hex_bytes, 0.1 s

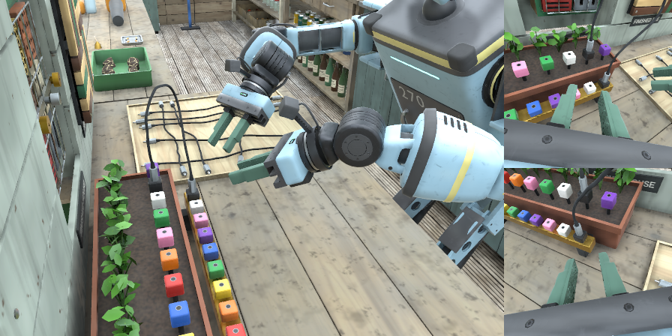R -64 431 813, -52 61 -60, -78 -5 62, 30. L -19 396 644, -85 46 28, 33 5 94, 30. Base. Camera 577, 0 52 86, 100 0 0

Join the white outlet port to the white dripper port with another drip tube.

73D8BA7587EA6F8742B967BC85A7ED8177088CBB96800800800
